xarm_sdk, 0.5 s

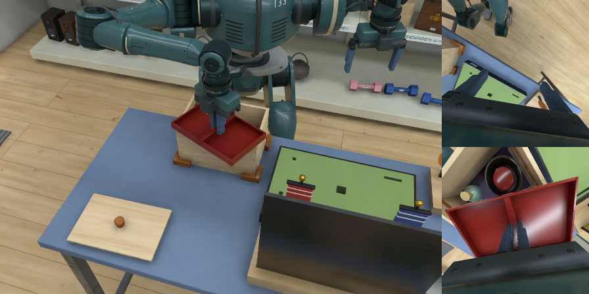R 415 -127 950, 6 0 -100, 71 70 4, 9. L 280 291 1022, 0 0 -100, 0 100 0, 110. Base. Camera 1142 -146 1666, -68 2 -74, 5 100 -2
right.set_servo_cartesian([414.7, -127.0, 950.1, 177.8, 2.3, 134.4])
right.set_gripper_position(70)
left.set_servo_cartesian([280.3, 290.5, 1021.9, -180.0, 0.0, -180.0])
left.set_gripper_position(850)
base.move(0.0, 0.0, 0.0)

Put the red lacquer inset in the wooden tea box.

right.set_servo_cartesian([345.3, -112.4, 953.7, 178.2, 2.7, 155.0])
right.set_gripper_position(0)
base.move(-0.2, -0.1, 0.0)
